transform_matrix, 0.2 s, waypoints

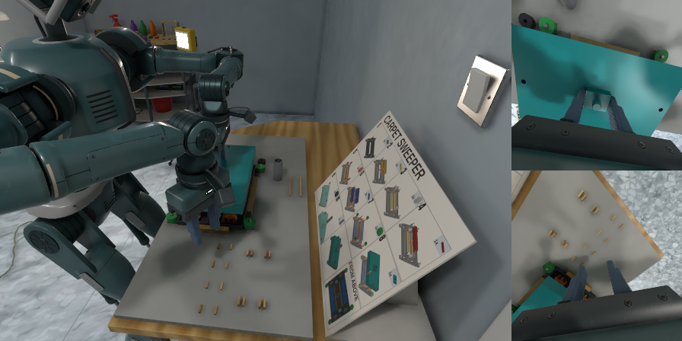R 405 -259 128, 0 0 -100, -53 -85 0, 38. L 372 1 112, 0 -1 -100, 1 -100 1, 39. Base. Camera 553 -662 543, -10 83 -55, 99 12 0
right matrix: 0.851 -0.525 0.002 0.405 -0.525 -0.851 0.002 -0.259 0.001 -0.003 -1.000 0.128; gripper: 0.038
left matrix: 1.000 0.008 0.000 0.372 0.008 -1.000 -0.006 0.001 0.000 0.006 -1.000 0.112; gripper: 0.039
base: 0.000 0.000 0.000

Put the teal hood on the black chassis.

right matrix: 0.851 -0.526 0.002 0.405 -0.526 -0.851 0.002 -0.259 0.001 -0.003 -1.000 0.128
left matrix: 1.000 0.008 -0.002 0.372 0.008 -1.000 -0.006 0.000 -0.002 0.006 -1.000 0.103; gripper: 0.001
